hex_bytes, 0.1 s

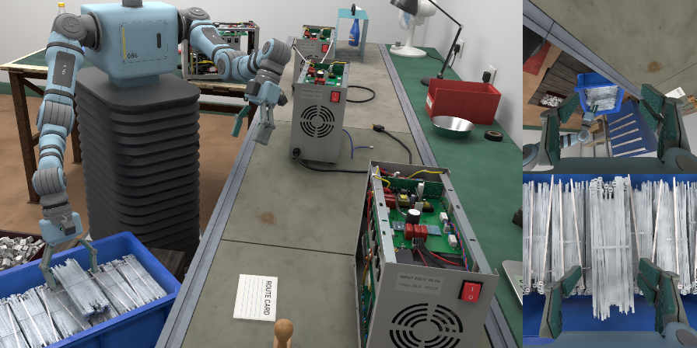R -408 775 976, 23 93 -29, -80 0 -61, 90. L -9 495 1224, -28 86 -43, 64 -17 -75, 95. Camera 908, 2 44 90, 100 -5 0

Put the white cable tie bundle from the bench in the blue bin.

800800800800800800400800800800800800800351
